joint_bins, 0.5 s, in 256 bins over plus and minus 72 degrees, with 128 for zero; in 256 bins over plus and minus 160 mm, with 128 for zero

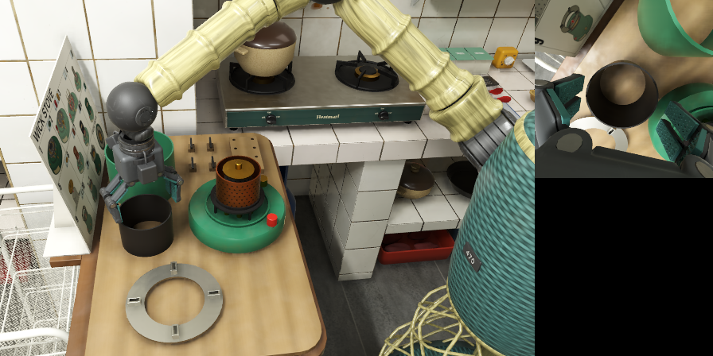R joints 132 25 38 86 -47 -68 100, 839 -184 106, 0 0 -100, -91 -41 0, 112. Torso joints 500. Camera 756 587 800, -16 -76 -63, -98 16 6

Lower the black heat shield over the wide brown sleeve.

127 127 127 128 128 130 128 255 128
